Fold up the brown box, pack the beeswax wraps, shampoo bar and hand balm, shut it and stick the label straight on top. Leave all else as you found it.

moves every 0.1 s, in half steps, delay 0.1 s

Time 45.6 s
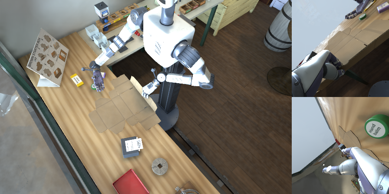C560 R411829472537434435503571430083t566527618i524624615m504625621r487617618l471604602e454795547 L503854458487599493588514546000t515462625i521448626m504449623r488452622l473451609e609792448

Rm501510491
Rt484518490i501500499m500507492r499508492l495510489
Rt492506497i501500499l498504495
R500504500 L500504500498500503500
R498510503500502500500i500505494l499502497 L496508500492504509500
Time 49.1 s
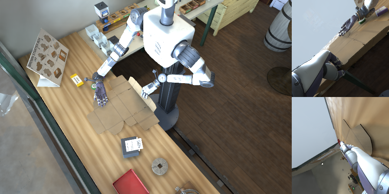C560 R420834449543433439494565424029t556604574i526641601m505654602r483641602l461621588e455798529 L501855458478597487588526541004t516465625i521445626m505447623r488451621l473448609e610791451

Lt499532500i500468499m500467502r500467501l500465499
Lt500534499i500465498m500463501r501465501l499468496
Lt500525499i500478499m499472501r501473500l500473492
Lt500515498m499480499r500481499l501484493
Lt500507498i500494498r500488498l501491496
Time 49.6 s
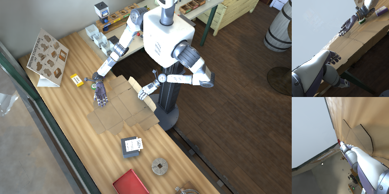C560 R420834449543433439494565424029t556604574i526641601m505654602r483642602l461621588e455798529 L501855458478596486588526540089t515505625i521400625m505403626r488405623l471404607e610791451

hold
hold
Lt500501500i500497499
L500500500501500498500
hold
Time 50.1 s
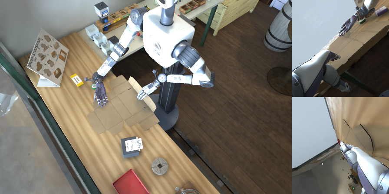C560 R420834449543433439494565424029t556604574i526641601m505654602r483642602l461621588e455798529 L501855458478597487588526541096t515513623i521397625m504394625r488393621l472397603e610791451

Ri500499500
Ri500503496
L497502501502500501500
L493504503503498502500
L492506505505498503500
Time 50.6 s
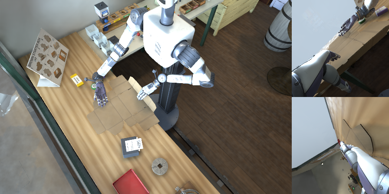C560 R420834449543433439494565424029t556604574i526640601m505654602r483642601l461621588e455798529 L501856458478597488588525541096t515512623i521396625m504394625r488393621l472397603e610791451

L491506506505498503500
Ri500499500 L492506505505498503500
Ri501503496 L492506505506498502500
L492508505506498502500
L491508506505498503500
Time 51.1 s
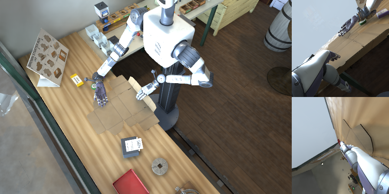C560 R420834449543433439494565424028t556604574i526639602m505654602r483642601l461621587e455798529 L499857459476597492586525544096t515512623i521396625m504394625r488393621l472397603e609792451

Rl499502497 L491506506505498503500
Ri500499500 L492506505505496503500
L492506505506496502500
Ri500503496 L492506505506498502500
L491506504505498503500
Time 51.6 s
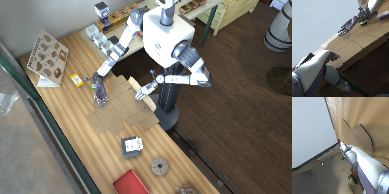C560 R420834449543433439494565424027t556604574i526638604m505654602r483642601l460621588e455798529 L497859461474596496585525547096t515512623i521396625m504394625r488393621l472397603e607793452

L491506504505498503500
L493506503
L499506502501500503500
L500508500498500503500
L500508500498500503500
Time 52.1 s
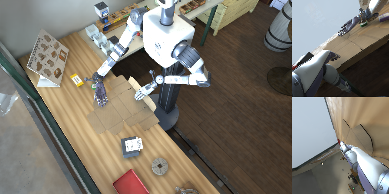C560 R419834449543433439494565424029t556604574i526640601m505654602r483642601l460621588e455798529 L495860461472596498584526548096t515512623i521396625m504394625r488393621l472397603e605794453

L500508500498500503500
L500508500498500503500
L500506500498500503500
L500506500498500503500
L500508500498500503500
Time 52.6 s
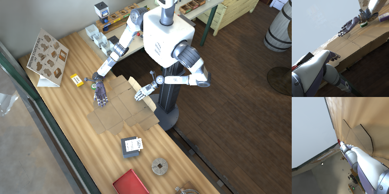C560 R420834449543433439494565424029t556604574i526641601m505654602r483642601l460621588e455798529 L495862461469595496583529548096t515512623i521396625m504394625r488393621l472397603e605794453

L500508500498500503500
L498506499498500503500
L500506500498500503500
L500508500498500503500
L500508500
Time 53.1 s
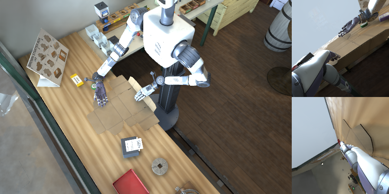C560 R420834449543433439494565424029t556604574i526641601m505654602r483642601l460621587e455798529 L495864461466594494582533547096t515512623i521396625m504394625r488393621l472397603e605794453

Rr500499500 L498508499504500493500
Rr499503496 L495506497512500481500e489508488
L493500496516498470500
L493494496519500467500
L497498501515502476500
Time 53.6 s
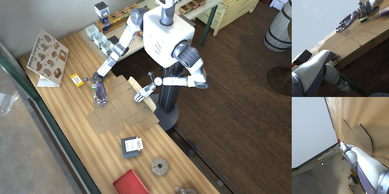C560 R420834449543433439494565424029t556604574i526641601m505654602r483642602l460621587e455798529 L495865461479598501585518550096t515512623i521396625m504394625r488393621l472397603e602796451

Rr500503496l500502497 L504510500507502488500
L508522503m501500501
L508528503t500498501i500501500m501504502r500503500l499500500
L504528500503500495500t500496501i500502501
L501526498t500490503i500505502m501508503
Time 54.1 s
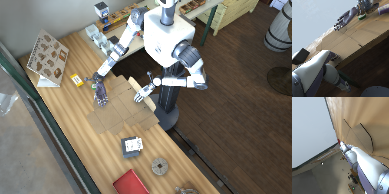C560 R420834449543433439494565424029t556604574i526641601m505654602r483642601l460621587e455798529 L495865461483598504586513550096t515512623i521398625m503390623r488395622l472398603e601796450

Lt500499500i500498499m501507502l500499499
Ri500499500 L501524498m501507503r499500500
Ri500503496 Lt500505499i500496499m501507504
Li500495498m501508504
Li500495498m501509504
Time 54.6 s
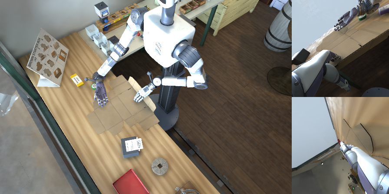C560 R420834449543433439494565424028t556604574i526640601m505654602r483642601l460621587e455798529 L494865461482598503586514550096t515510624i521398626m504392623r487396621l473400605e601796450

R503496507498496506500 Lm501509504
R515480526493484519500 Li500498499m501510504
R530466543489474533500i500499500 Lt500499500
R537458547485464543500i501503496 Lt500499500m500510504
R545460545485460547500 Lm500511504
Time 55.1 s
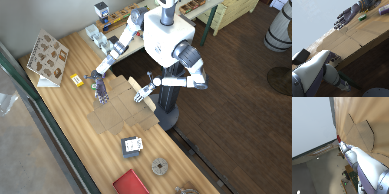C560 R425829455560438449493560420028t556604574i526639602m505654602r483642601l460621587e455797533 L494865461482598503585514550096t515510624i521400626m504394624r487396621l473400605e601796450

R547466542483460549500
R553476543482464550500 Lm501512504
R556486547479468553500i500499500 Lm501512504
R559496549476472553500e507490556 Lm501512504
R561508550473476554500i500503496e513490558 Lm501512504
